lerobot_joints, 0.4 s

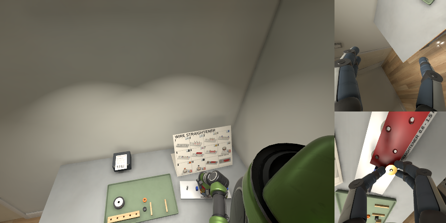R joints 47 -6 85 35 -56 118, 372 -455 858, -2 1 -100, -100 -3 2, 18, tips 0 -18 145, 12 17 146, -12 17 147. L joints 10 -25 138 0 -105 0, 401 277 1104, 73 13 -67, -66 -12 -74, 126, tips 0 75 145, 12 -74 147, -12 -74 147. Torso joints 821. Base. Camera 105 -45 1838, 67 -39 -63, -51 -86 0
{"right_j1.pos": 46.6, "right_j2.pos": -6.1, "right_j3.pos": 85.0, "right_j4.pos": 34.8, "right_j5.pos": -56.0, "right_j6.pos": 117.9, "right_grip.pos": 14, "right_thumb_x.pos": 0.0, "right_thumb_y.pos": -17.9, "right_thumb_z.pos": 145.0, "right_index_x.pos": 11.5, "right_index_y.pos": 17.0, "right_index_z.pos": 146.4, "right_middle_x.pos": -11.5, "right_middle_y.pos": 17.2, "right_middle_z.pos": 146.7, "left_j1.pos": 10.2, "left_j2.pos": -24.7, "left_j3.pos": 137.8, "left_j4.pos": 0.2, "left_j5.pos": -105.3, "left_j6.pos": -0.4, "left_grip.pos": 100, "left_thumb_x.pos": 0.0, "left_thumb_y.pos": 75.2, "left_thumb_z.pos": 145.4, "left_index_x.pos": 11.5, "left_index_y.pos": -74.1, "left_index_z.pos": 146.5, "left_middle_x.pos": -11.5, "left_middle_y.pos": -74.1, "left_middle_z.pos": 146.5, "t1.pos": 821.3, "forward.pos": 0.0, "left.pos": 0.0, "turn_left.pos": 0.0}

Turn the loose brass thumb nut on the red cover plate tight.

{"right_j1.pos": 40.3, "right_j2.pos": -9.6, "right_j3.pos": 88.5, "right_j4.pos": 8.4, "right_j5.pos": -39.2, "right_j6.pos": 166.9, "right_grip.pos": 3, "right_thumb_x.pos": 0.0, "right_thumb_y.pos": -17.1, "right_thumb_z.pos": 145.1, "right_index_x.pos": 11.5, "right_index_y.pos": 15.9, "right_index_z.pos": 146.4, "right_middle_x.pos": -11.5, "right_middle_y.pos": 15.9, "right_middle_z.pos": 146.7, "left_j1.pos": 10.3, "left_j2.pos": -24.7, "left_j3.pos": 137.8, "left_j4.pos": 0.2, "left_j5.pos": -105.2, "left_j6.pos": -0.4, "left_grip.pos": 100, "left_thumb_x.pos": 0.0, "left_thumb_y.pos": 75.2, "left_thumb_z.pos": 145.4, "left_index_x.pos": 11.5, "left_index_y.pos": -74.1, "left_index_z.pos": 146.5, "left_middle_x.pos": -11.5, "left_middle_y.pos": -74.1, "left_middle_z.pos": 146.5, "t1.pos": 821.4, "forward.pos": -0.1, "left.pos": -0.2, "turn_left.pos": 0.0}
